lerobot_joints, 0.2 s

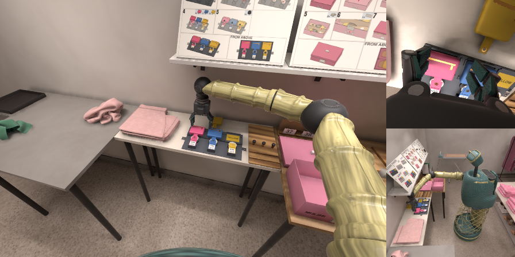R joints 92 22 84 78 93 85 -113, 859 0 58, -1 0 -100, -19 -98 0, 89. Torso joints 593. Base. Camera 135 5 631, 76 5 -65, 6 -100 0
{"j1.pos": 91.7, "j2.pos": 21.5, "j3.pos": 83.7, "j4.pos": 78.4, "j5.pos": 93.0, "j6.pos": 85.0, "j7.pos": -112.6, "grip.pos": 79, "t1.pos": 593.3, "forward.pos": 0.0, "left.pos": 0.0, "turn_left.pos": 0.0}

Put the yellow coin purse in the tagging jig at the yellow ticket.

{"j1.pos": 91.6, "j2.pos": 21.8, "j3.pos": 83.5, "j4.pos": 72.8, "j5.pos": 93.4, "j6.pos": 85.1, "j7.pos": -118.9, "grip.pos": 84, "t1.pos": 593.2, "forward.pos": 0.0, "left.pos": 0.0, "turn_left.pos": 0.0}
